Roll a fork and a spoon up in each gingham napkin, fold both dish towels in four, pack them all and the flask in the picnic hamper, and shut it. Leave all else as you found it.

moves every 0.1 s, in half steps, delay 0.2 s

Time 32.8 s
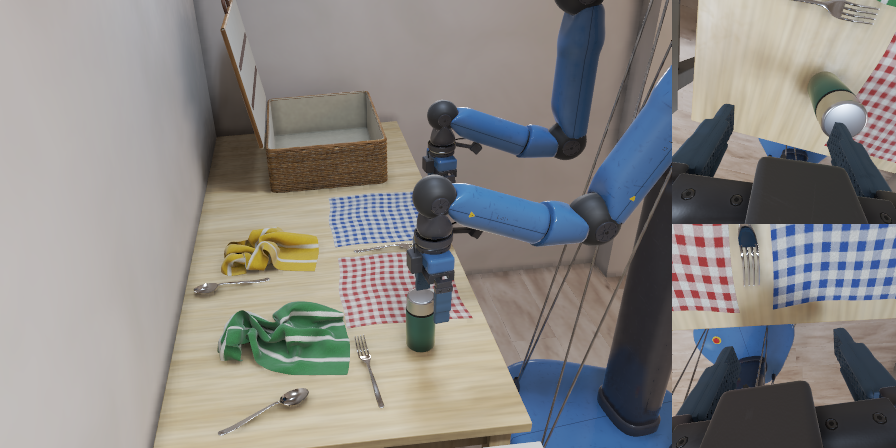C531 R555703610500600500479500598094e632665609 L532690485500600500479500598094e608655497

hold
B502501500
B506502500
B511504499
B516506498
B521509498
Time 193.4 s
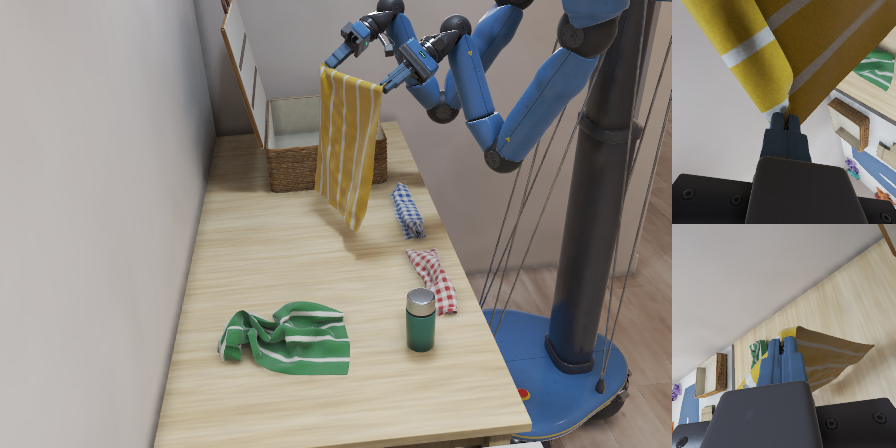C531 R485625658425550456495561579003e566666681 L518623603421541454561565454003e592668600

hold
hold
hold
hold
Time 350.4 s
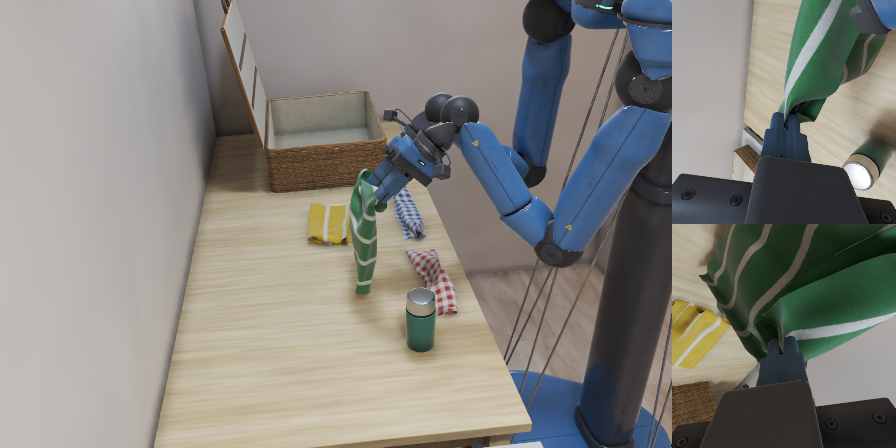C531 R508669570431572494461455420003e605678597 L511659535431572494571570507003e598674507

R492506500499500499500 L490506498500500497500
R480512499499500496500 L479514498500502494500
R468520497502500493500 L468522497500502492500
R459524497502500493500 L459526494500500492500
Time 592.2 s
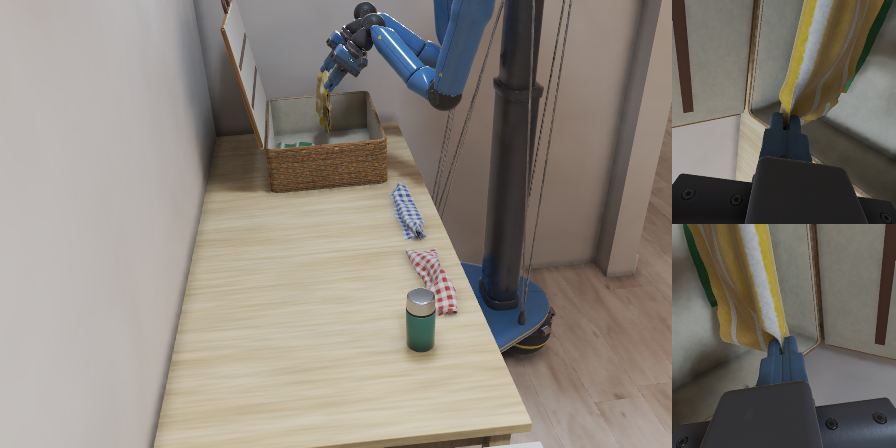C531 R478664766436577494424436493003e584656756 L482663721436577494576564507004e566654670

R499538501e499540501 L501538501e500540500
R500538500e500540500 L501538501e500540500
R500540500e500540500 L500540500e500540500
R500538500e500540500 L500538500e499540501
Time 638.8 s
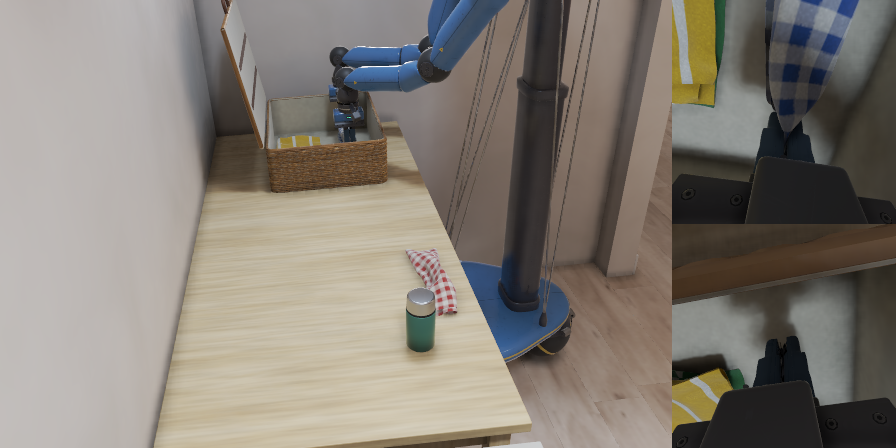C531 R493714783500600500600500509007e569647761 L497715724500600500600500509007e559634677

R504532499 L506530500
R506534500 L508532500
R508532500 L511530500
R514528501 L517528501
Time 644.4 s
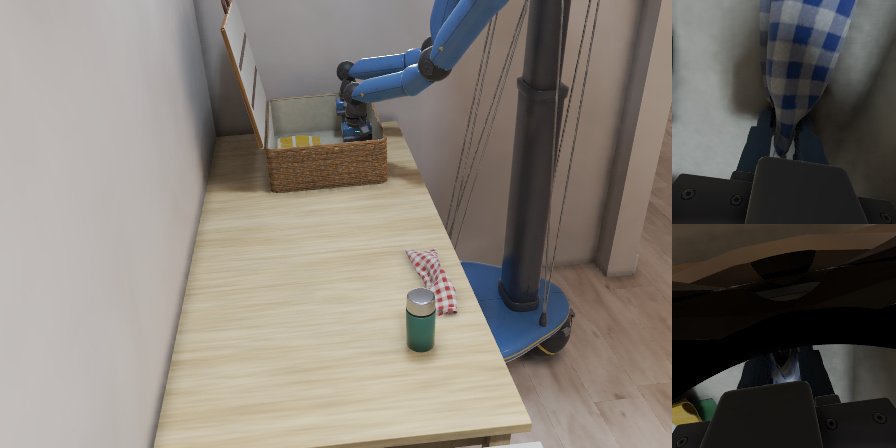C531 R499727784500600500600500509036e572647760 L503727724500600500600500509032e560634679

hold
hold
R500500500
hold
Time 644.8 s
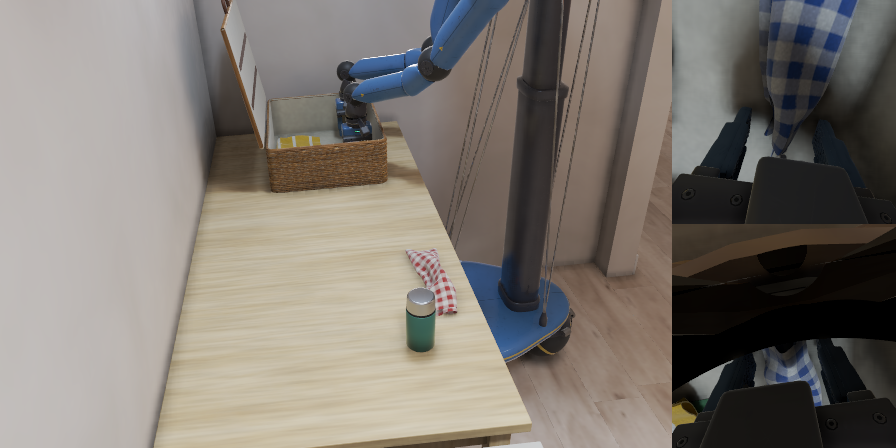C531 R499727783500600500600500509062e572647760 L503727724500600500600500509062e560633679

hold
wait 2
R500482500 L501482501
R500460500 L500460500
R499434499 L499434499499500501500
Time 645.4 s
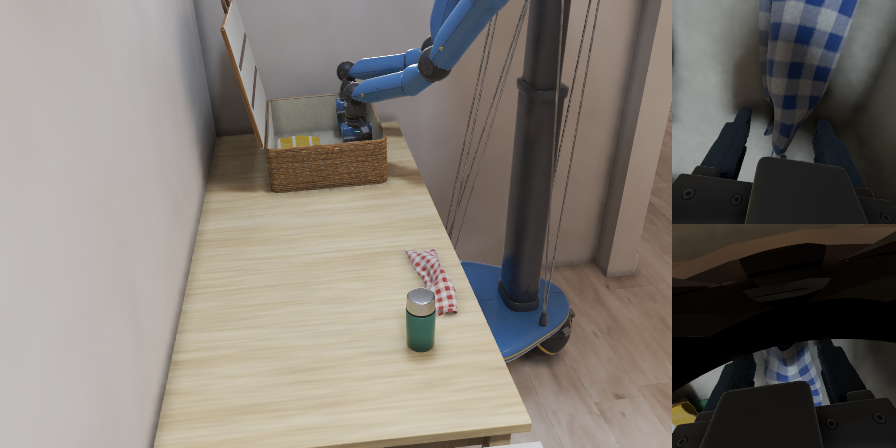C531 R499727783500600500600500509062e572647760 L503727724500600500600500509062e560633679

R497414497500502503500 L497414497498500504500
R494404497498502507500 L494404497500500506500
R492404497498500507500 L493404495498500507500
R489404491500500511500 L491404490497500511500
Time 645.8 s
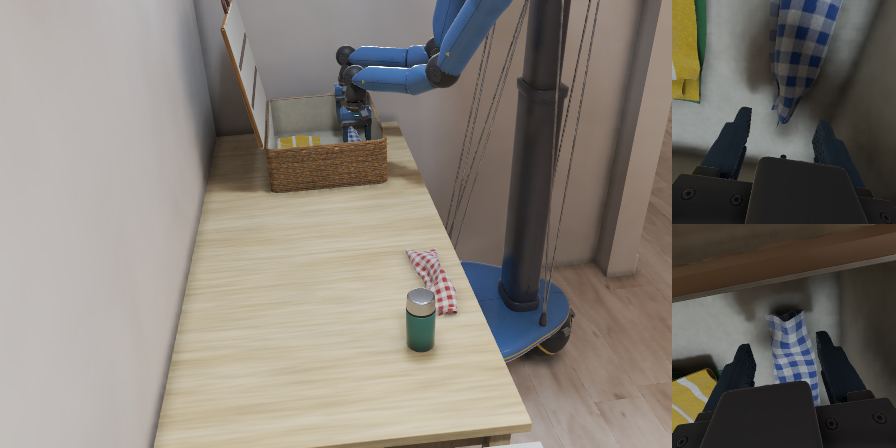C531 R498711783498600500600502508062e575648760 L503711724498600500600502509062e565637675

R488404484499500517500 L489404485496500517500
R492420483496500517500 L491420484498500518500
R494442484498500513500 L496444484498500513500
R496468490498500507500 L498468489498500507500
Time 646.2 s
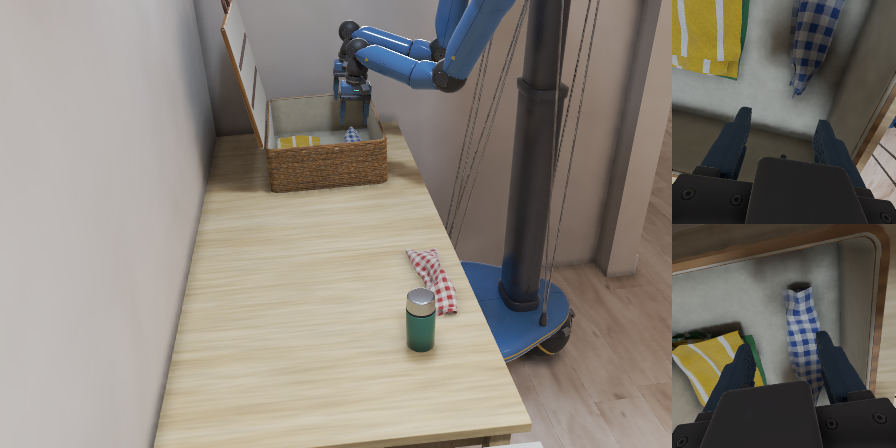C531 R495690781488599499599513508062e577648759 L500690722487599499599513509062e569640672

L499488496
R500500500500500500500
hold
R500500500
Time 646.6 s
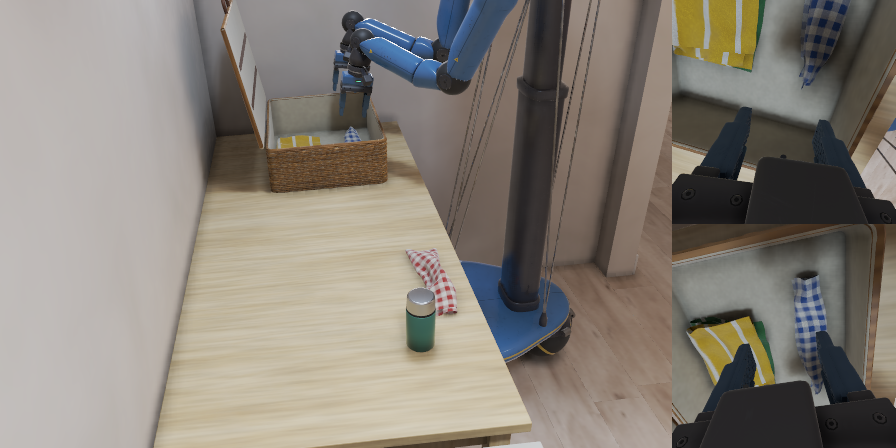C531 R495684779483599498598517508062e578648758 L500684720482598498598518509062e571641671

B500503500
B500511500
B500520500
B500529500
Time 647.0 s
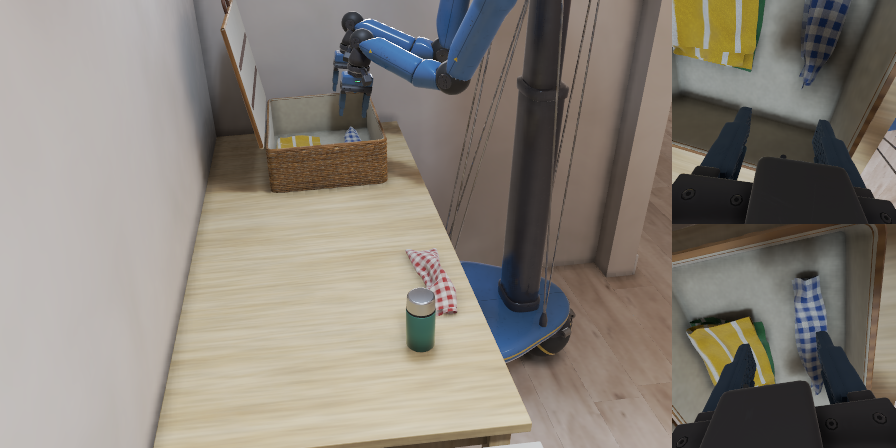C531 R495684779483599498598517508062e579648758 L500684719483598498598518509062e571641671

B500538500
L500498492 B500546500
B500551500
B500556500
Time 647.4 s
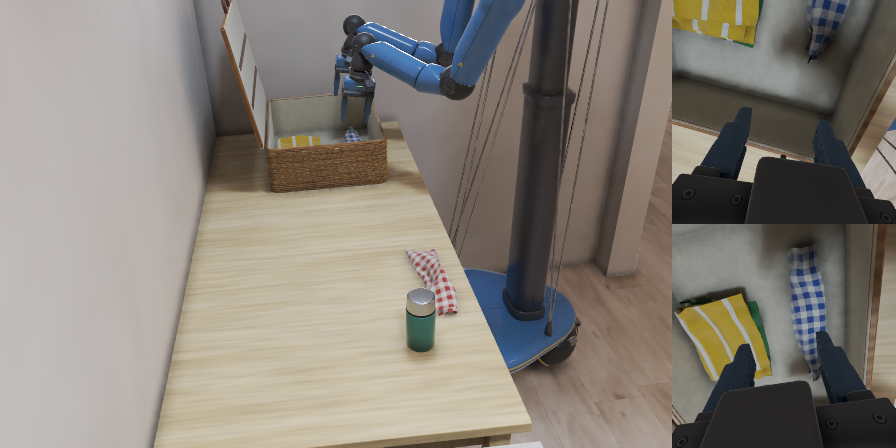C531 R496684764483599498598517508062e580648746 L502684705483598498598517509062e572641659

B500559500
B500561500
B500561501
B500560501
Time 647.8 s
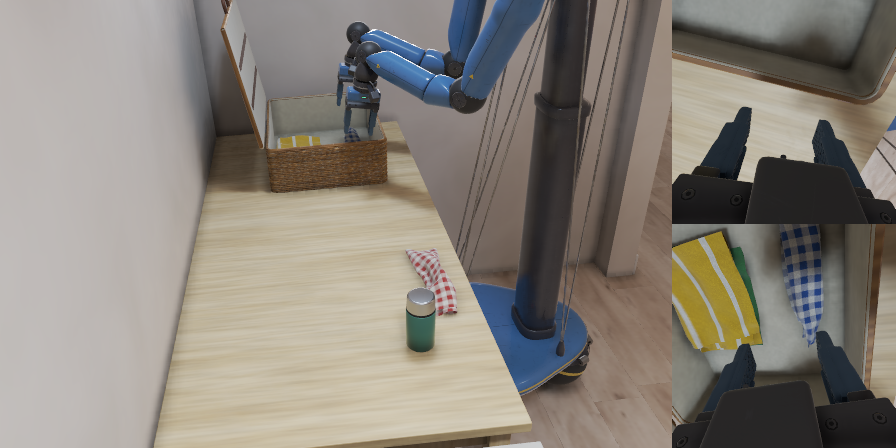C531 R499684739483599498598517508062e582648721 L504684680483598498598518509062e575641634

B500557500
B500552500
B500546500
B501540500
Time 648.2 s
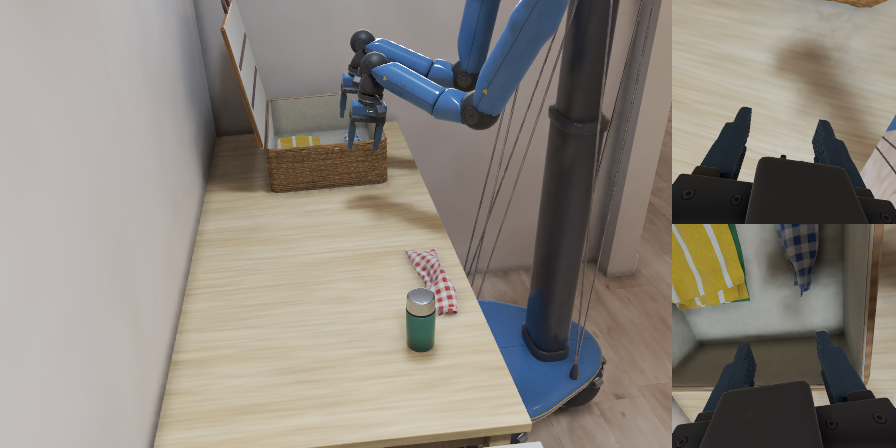C531 R501684712483599498598517508062e584648695 L506684653483598498598517509062e577641608

B501532500
B500523500
B499513500
hold
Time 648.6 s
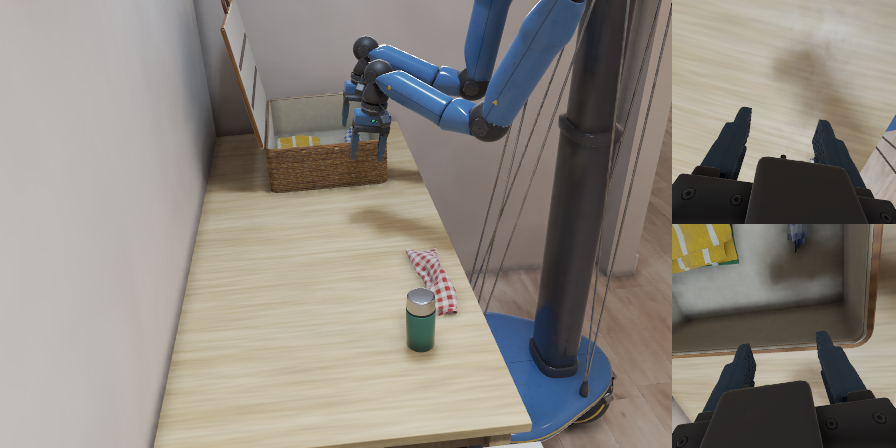C531 R502684696483599498598517508062e586648677 L508684637483598498598518509062e579641590

hold
hold
hold
hold
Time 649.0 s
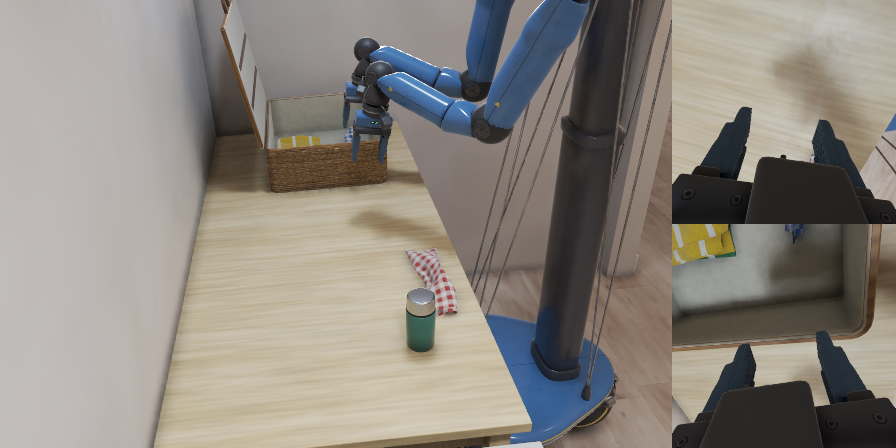C531 R503684695483599498598517508062e586648674 L508684635483598498598518509062e579641586

hold
hold
hold
hold
